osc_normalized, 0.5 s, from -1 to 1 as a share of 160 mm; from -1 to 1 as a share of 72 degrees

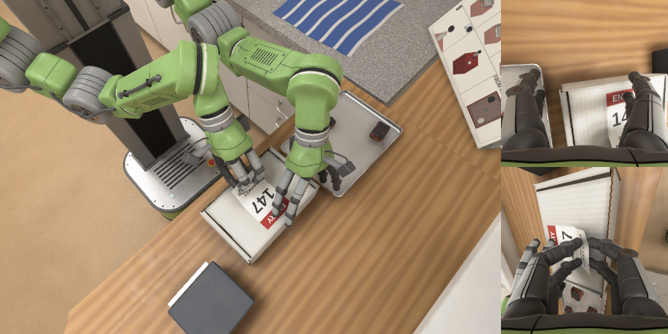R 585 5 88, 47 -9 -88, -88 -4 -47, 5, tips 18 -10 145, 18 11 145, -18 10 146, -18 -12 146. L 697 80 62, 36 -28 -89, -9 -96 27, 126, tips 18 74 146, 18 -74 147, -18 -74 147, -18 75 146. Base. Camera 771 -126 652, -33 26 -91, 69 72 -4

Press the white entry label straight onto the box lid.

[-0.132, -0.004, 0.010, 0.000, 0.000, 0.000, 0.87, 0.000, -0.015, 0.003, 0.000, 0.008, 0.003, 0.000, 0.015, 0.003, 0.000, -0.009, 0.000, -0.004, -0.002, 0.003, 0.000, 0.000, 0.000, -1.00, 0.000, 0.000, 0.000, 0.000, 0.000, 0.000, 0.000, 0.000, 0.000, 0.000, -0.007, 0.000, 0.000, 0.000, 0.000]
